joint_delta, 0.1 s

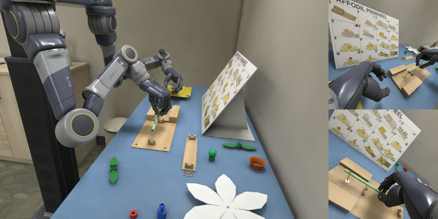R joints 26 34 -84 118 0 -100 65, 391 -14 853, 3 5 -100, 100 1 3, 4, tips 15 36 124, 23 55 126, 6 56 125, -10 42 59, -21 41 54. L joints 89 24 -59 92 82 -95 -12, 391 253 855, -21 -76 -62, -97 26 0, 26, tips 15 -26 125, 24 -68 125, 6 -67 125, -10 -41 66, -21 -39 60. Torso joints 540. Base. Camera 524 -747 1182, -14 91 -39, 99 17 3

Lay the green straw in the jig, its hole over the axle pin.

R504497495497496505500496t501507498i499495498m500498499r501499501l500500500 L500500500500500500500499t500500500i500500500r500500500l500500500 B500500500
